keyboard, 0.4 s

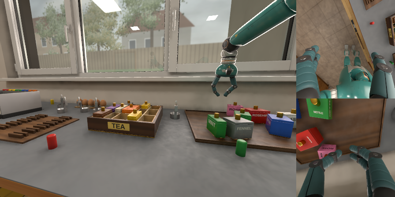R 388 66 576, 0 99 13, -92 -5 40, 18, tips 0 -18 145, 12 17 146, -12 18 147. L -377 -210 71, 0 100 0, 69 0 72, 126, tips 0 75 145, 12 -74 147, -12 -74 147. Base. Head -46 9. Camera 205, 0 16 99, 100 0 0

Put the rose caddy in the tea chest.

R> d72 f1 w12 e8 x1
